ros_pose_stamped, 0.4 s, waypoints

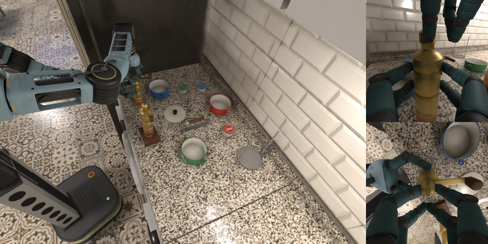R 544 -69 206, 0 0 -100, 75 -67 0, 17, tips 18 -15 130, 19 19 131, -19 5 129, -19 -5 130. L 554 -52 133, 72 -69 1, -69 -72 0, 40, tips 18 28 130, 19 -28 130, -19 -28 131, -19 28 131. Base. Camera 192 -730 813, 45 41 -79, 72 -69 5
right_pose: {position: {x: 0.5439, y: -0.0693, z: 0.2057}, orientation: {x: -0.912, y: -0.409, z: -0.001, w: 0.002}}
right_gripper: {position: 0.0174}
right_thumb: {thumb_x: 0.0180, thumb_y: -0.0146, thumb_z: 0.1297}
right_index: {index_x: 0.0186, index_y: 0.0190, index_z: 0.1306}
right_middle: {middle_x: -0.0186, middle_y: 0.0047, middle_z: 0.1294}
right_ring: {ring_x: -0.0186, ring_y: -0.0048, ring_z: 0.1296}
left_pose: {position: {x: 0.5541, y: -0.0525, z: 0.1331}, orientation: {x: 0.655, y: -0.262, z: 0.658, w: 0.265}}
left_gripper: {position: 0.0402}
left_thumb: {thumb_x: 0.0184, thumb_y: 0.0283, thumb_z: 0.1304}
left_index: {index_x: 0.0186, index_y: -0.0281, index_z: 0.1305}
left_middle: {middle_x: -0.0186, middle_y: -0.0283, middle_z: 0.1307}
left_ring: {ring_x: -0.0186, ring_y: 0.0283, ring_z: 0.1307}
base: {forward: 0.0000, left: 0.0000, turn_left: 0.000}

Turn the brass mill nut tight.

right_pose: {position: {x: 0.5406, y: -0.0646, z: 0.2061}, orientation: {x: -0.963, y: -0.271, z: 0.000, w: 0.000}}
right_gripper: {position: 0.0027}
right_thumb: {thumb_x: 0.0181, thumb_y: 0.0097, thumb_z: 0.1166}
right_index: {index_x: 0.0186, index_y: -0.0184, index_z: 0.1080}
right_middle: {middle_x: -0.0186, middle_y: -0.0276, middle_z: 0.1037}
right_ring: {ring_x: -0.0186, ring_y: 0.0285, ring_z: 0.1038}
left_pose: {position: {x: 0.5540, y: -0.0520, z: 0.1285}, orientation: {x: 0.656, y: -0.262, z: 0.656, w: 0.264}}
left_gripper: {position: 0.0253}
left_thumb: {thumb_x: 0.0179, thumb_y: 0.0039, thumb_z: 0.1231}
left_index: {index_x: 0.0196, index_y: 0.0108, index_z: 0.1116}
left_middle: {middle_x: -0.0176, middle_y: 0.0113, middle_z: 0.1110}
left_ring: {ring_x: -0.0176, ring_y: -0.0109, ring_z: 0.1127}
